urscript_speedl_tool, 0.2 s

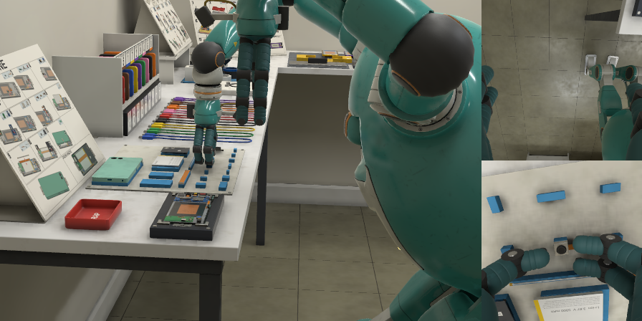R -65 476 1728, 0 100 0, -16 0 -99, 20, tips 0 -20 130, 12 18 131, -12 18 130. L 24 213 1088, 0 100 0, 9 0 100, 126, tips 0 75 145, 12 -74 147, -12 -74 147. Base. Camera 1251, 1 26 96, 100 -2 0

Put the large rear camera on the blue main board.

speedl(in_tool([0.000, 0.000, 0.000, 0.00, 0.00, 0.00]), a=5) # right
rq_move(214) # right
set_thumb([0.000, 0.000, 0.000]) # right
set_index([0.000, 0.000, 0.000]) # right
set_middle([0.000, 0.000, 0.000]) # right
speedl(in_tool([0.000, 0.000, 0.000, 0.00, 0.00, 0.00]), a=5) # left
rq_move(0) # left
set_thumb([0.000, 0.000, 0.000]) # left
set_index([0.000, 0.000, 0.000]) # left
set_middle([0.000, 0.000, 0.000]) # left
set_base([0.000, 0.000, 0.00])
